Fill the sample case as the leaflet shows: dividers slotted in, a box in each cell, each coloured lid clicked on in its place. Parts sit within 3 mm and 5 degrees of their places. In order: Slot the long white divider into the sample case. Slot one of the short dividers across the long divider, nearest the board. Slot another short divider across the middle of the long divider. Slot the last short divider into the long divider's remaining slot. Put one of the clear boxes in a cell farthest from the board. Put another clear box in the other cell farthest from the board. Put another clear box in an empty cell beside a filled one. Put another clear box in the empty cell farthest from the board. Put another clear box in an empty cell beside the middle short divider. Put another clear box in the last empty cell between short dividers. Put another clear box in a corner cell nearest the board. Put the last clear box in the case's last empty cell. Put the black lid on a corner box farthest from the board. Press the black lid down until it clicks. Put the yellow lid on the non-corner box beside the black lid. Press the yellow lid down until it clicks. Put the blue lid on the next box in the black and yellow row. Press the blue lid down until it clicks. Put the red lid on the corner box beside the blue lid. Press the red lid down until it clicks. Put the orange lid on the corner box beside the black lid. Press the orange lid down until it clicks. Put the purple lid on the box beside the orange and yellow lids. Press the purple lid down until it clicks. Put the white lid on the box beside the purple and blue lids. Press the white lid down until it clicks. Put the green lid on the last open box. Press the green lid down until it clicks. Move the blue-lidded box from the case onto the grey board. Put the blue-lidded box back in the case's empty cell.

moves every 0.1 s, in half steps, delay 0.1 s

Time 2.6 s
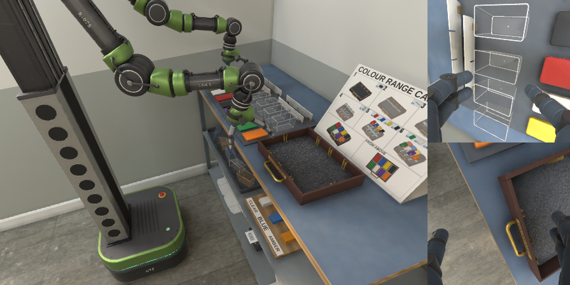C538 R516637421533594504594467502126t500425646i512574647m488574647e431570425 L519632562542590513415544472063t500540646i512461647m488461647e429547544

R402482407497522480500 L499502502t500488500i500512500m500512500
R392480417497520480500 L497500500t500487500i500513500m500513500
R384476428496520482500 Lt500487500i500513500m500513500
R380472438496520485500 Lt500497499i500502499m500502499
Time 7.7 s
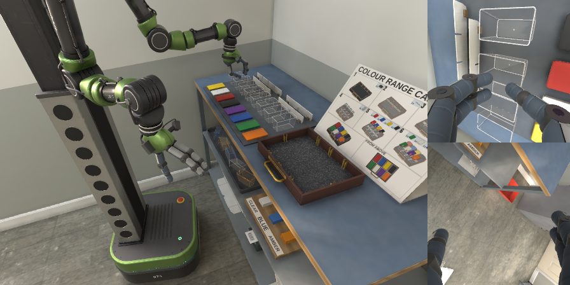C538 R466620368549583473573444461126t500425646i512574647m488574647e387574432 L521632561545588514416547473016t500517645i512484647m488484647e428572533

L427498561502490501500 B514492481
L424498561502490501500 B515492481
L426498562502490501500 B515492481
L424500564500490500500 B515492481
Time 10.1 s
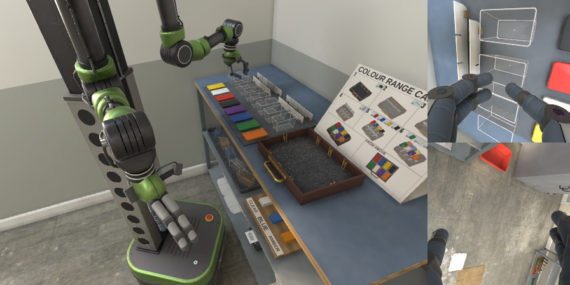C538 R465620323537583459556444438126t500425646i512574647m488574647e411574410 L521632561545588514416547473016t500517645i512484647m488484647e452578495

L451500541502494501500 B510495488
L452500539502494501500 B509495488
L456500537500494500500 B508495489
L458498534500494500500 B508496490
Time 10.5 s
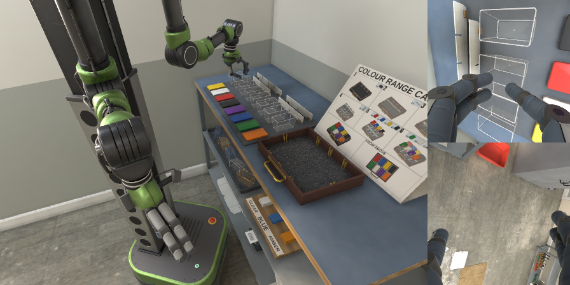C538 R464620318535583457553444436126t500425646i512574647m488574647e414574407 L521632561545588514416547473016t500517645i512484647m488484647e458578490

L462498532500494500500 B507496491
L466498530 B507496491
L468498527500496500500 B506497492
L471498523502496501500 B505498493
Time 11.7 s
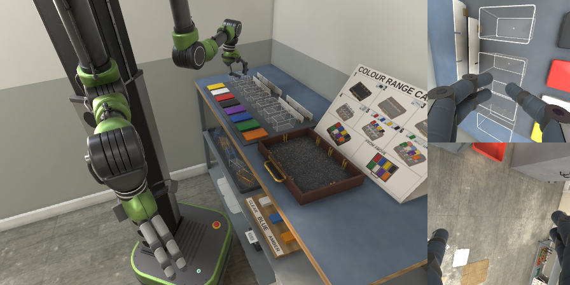C538 R462620311533583455550444434126t500425646i512574647m488574647e417574402 L520632562545588514416547473016t500517645i512484647m488484647e466578485

hold
hold
L498498499
hold
hold
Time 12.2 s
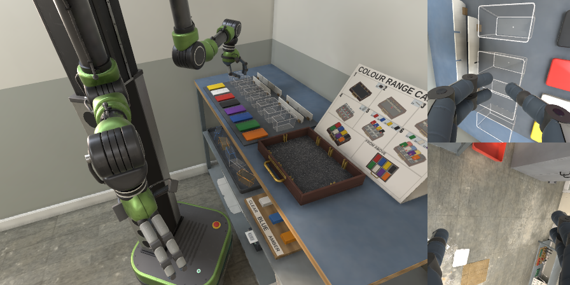C538 R462620312533583455550444434126t500425646i512574647m488574647e417574402 L520632562545588514416547473016t500517645i512484647m488484647e466578485

L519500504499500502500
L546502508499500504500
L580504516498500506500
L607504523499500509500
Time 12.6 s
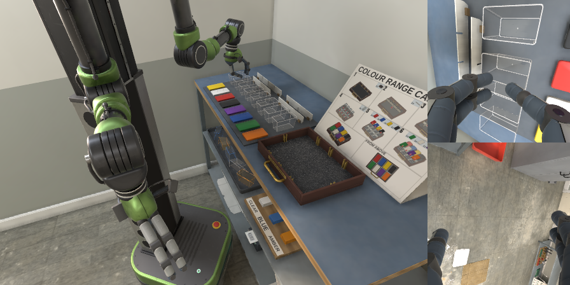C538 R462620311533583455550444434126t500425646i512574647m488574647e417574402 L524633563544589514415546472016t500517645i512484647m488484647e467578487

L624506526496500512500
L632506526494500518500
L628504524492500524500
L620502522492500529500
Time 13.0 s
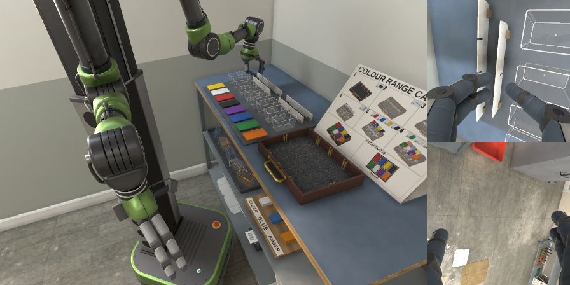C538 R462620312533583455550444434126t500425646i512574647m488574647e417574402 L545634567536593512412538471016t500517645i512484647m488484647e480575500

L596500517489500532500
L569498513491500530500
L540496506492500524500
L519496501495500516500
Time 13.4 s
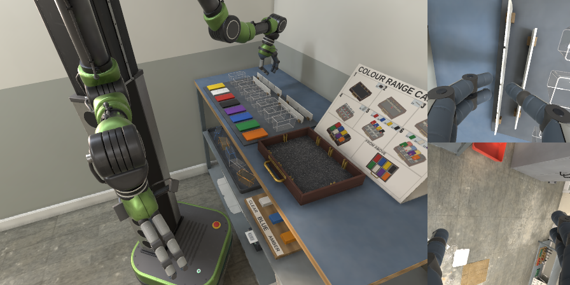C538 R462620312533583455550444434126t500425646i512574647m488574647e417574402 L561635571519598506407520470016t500517645i512484647m488484647e501564515

hold
hold
hold
hold
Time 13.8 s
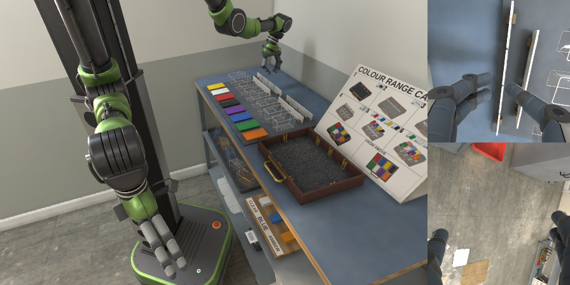C538 R462620312533583455550444434126t500425646i512574647m488574647e417574402 L562635571513599505406514469016t500517645i512484647m488484647e507559519

hold
hold
hold
L498498496
hold
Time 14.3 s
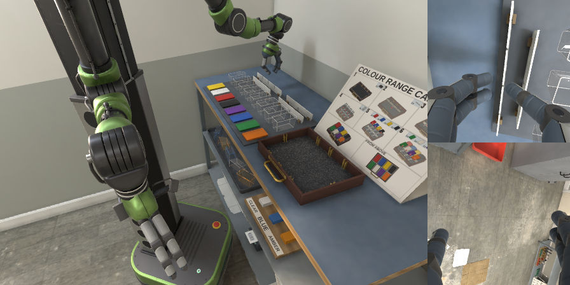C538 R462620312533583455550444434126t500425646i512574647m488574647e417574402 L562635571514599505406514469016t500517645i512484647m488484647e507559519

hold
hold
hold
L496512499
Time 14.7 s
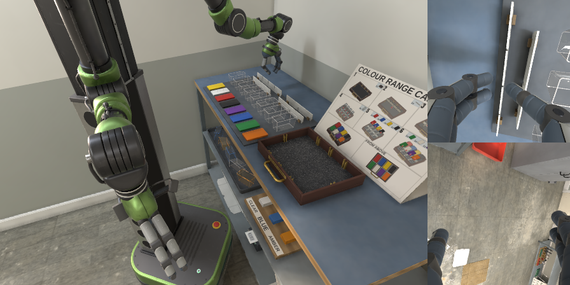C538 R462620312533583455550444434126t500425646i512574647m488574647e417574402 L562635570514599505406514469016t500517645i512484647m488484647e507559518

L496528499
L496546499
L496556499500500497500
L497560500
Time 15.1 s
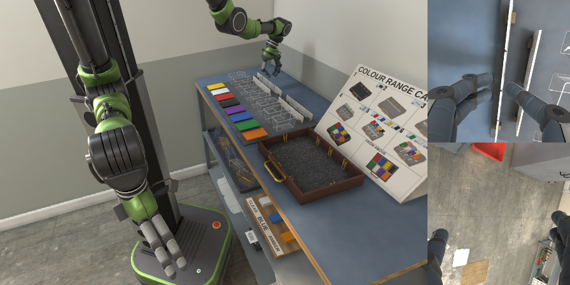C538 R462620312533583455550444434126t500425646i512574647m488574647e417574402 L562641570514599504406514469016t500517645i512484647m488484647e508558519

L496558499
L497548500501500498500
L497538498
hold
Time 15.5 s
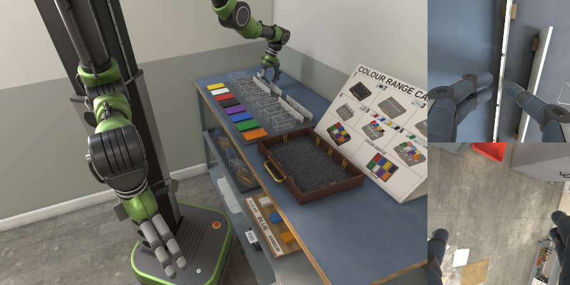C538 R462620312533583455550444434126t500425646i512574647m488574647e417574402 L562650571515599504406515469016t500517645i512484647m488484647e511554523

L497508498
hold
hold
hold
Lt500496500i500505500m500505500
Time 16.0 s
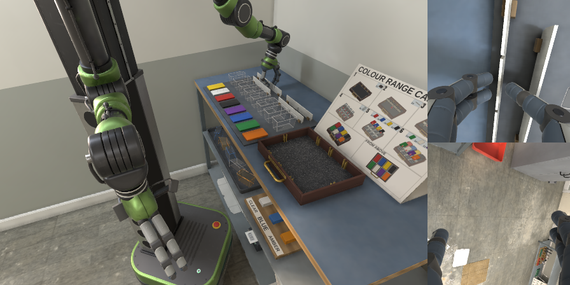C538 R462620312533583455550444434126t500425646i512574647m488574647e417574402 L562652571515599505406516469016t500517645i512484647m488484647e513552524

hold
Lt500495500i500505500m500505500
Lt500495500i500506500m500506500
Lt500495500i500505500m500505500
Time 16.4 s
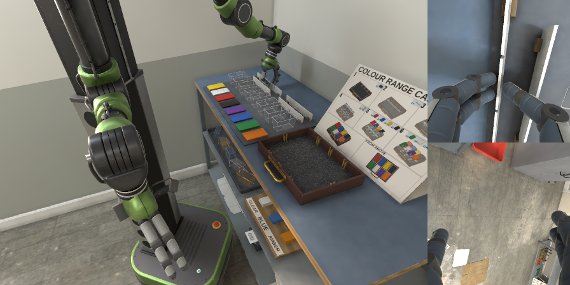C538 R462620312533583455550444434126t500425646i512574647m488574647e417574402 L562652571515599505406516469007t500513645i512489647m488489647e513552524

Lt500495500i500506500m500506500
L498494499t500495500i500505500m500505500
L498480499501500498500t500492496i500507497m500507497
L498460499501500496500t500483490i500514492m500513492
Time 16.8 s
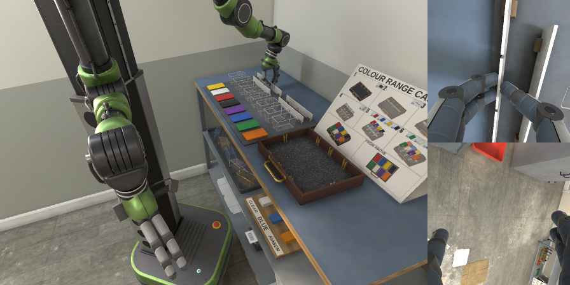C538 R462620312533583455550444434126t500425646i512574647m488574647e417574402 L562652571515599505406516469000t500510646i512493648m488493648e513552524

L497432498503500490500t500476485i500519489m500519489
L494412498505498484500t500478486
L492410497506500482500t500478487i500519490m500519490
L492424497506500485500
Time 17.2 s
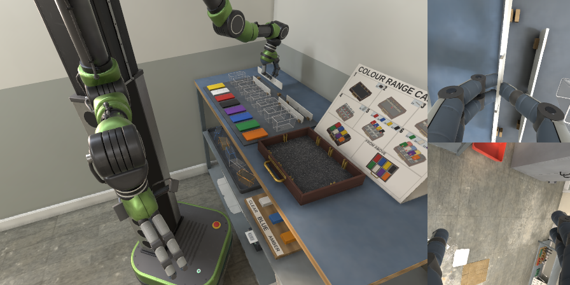C538 R462620312533583455550444434126t500425646i512574647m488574647e417574402 L562641571521598507407522469000t500507644i512494646m488493646e505560518

L495450496t500479488
hold
hold
hold
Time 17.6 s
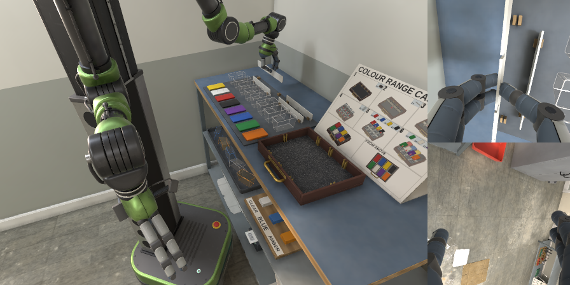C538 R462620312533583455550444434126t500425646i512574647m488574647e417574402 L562633570526596509409527470000t500507644i512494646m488494646e499565514

hold
hold
L498496486502500494500
L501496468504500488500
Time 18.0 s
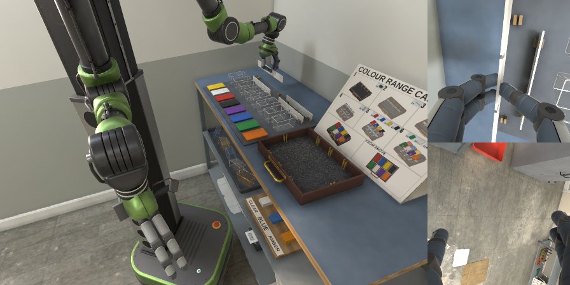C538 R462620312533583455550444434126t500425646i512574647m488574647e417574402 L562633570526596509409527470000t500507644i512494646m488494646e499565514

L504496436505500479500
L508496407508500476500
L511494382506500477500
L512492368506500482500
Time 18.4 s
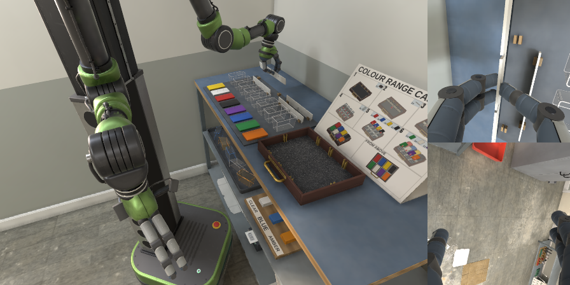C538 R462620312533583455550444434126t500425646i512574647m488574647e417574402 L563633560536592512412538471000t500507644i512494646m488494646e493570506

L513492362504500488500
L515492360501500491500
L515494363500500493500
L515494363
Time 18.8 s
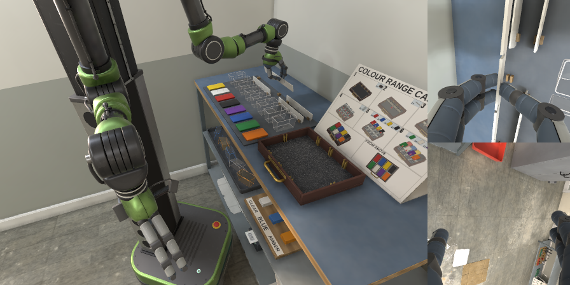C538 R462620311533583455550444434126t500425646i512574647m488574647e417574402 L567632537542589515415545472000t500507644i512494646m488494646e483575493

L516494361
L517494360
L519494361
L521496362
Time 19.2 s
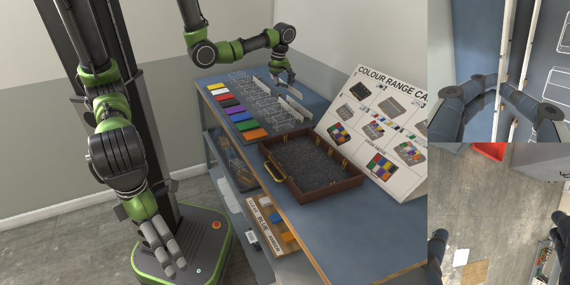C538 R462620311533583455550444434126t500425646i512574647m488574647e417574402 L570631513544589515416546472000t500507644i512494646m488494646e478577486

L522496363
L525498363499502502500
L527500364
L528500365498500503500
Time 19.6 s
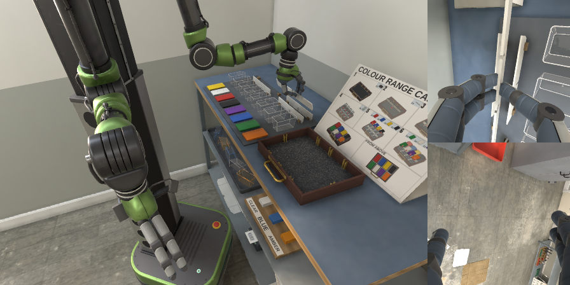C538 R462620311533583455550444434126t500425646i512574647m488574647e417574402 L575631490543589515416546472000t500507644i512494646m488494646e479577483

L528500365496500505500
L530500363495500506500
L530500363496500509500
L530500363495500514500
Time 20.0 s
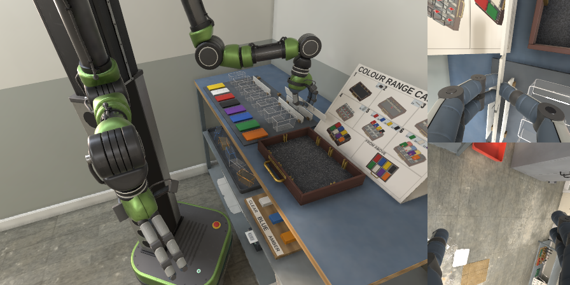C538 R462620311533583455550444434126t500425646i512574647m488574647e417574402 L580631467541590514414543471000t500507644i512494646m488494646e486575479

L527500364494500515500
L520502364493500520500
L505508363490500525500
L488512366490502527500
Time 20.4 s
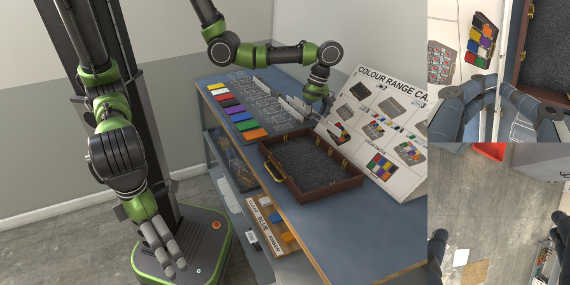C538 R462620311533583455550444434126t500425646i512574647m488574647e417574402 L585632444531594512411534470000t500507644i512494646m488494646e499570471

L465518371491502523500
L446522377493500517500
L430526385495500511500
L426526395
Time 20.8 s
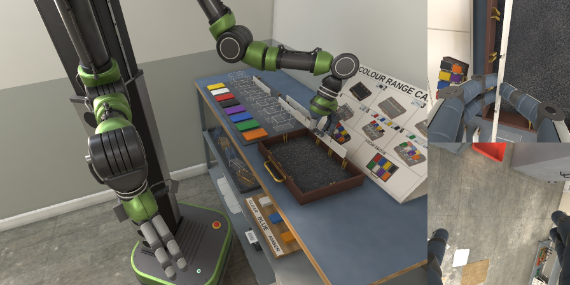C538 R462620311533583455550444434126t500425646i512574647m488574647e417574403 L579636422519598508407521469000t500507644i512494646m488494646e508565462

L433524415496500505500
L447520437
L467512464
Lt500480489i500520489m500520490
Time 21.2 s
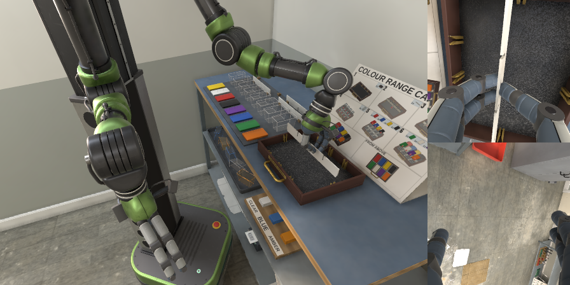C538 R462620311533583455550444434126t500425646i512574647m488574647e417574403 L569640408517598506407518469000t500507644i512494646m488494646e505564456

hold
hold
L499498502
hold
hold
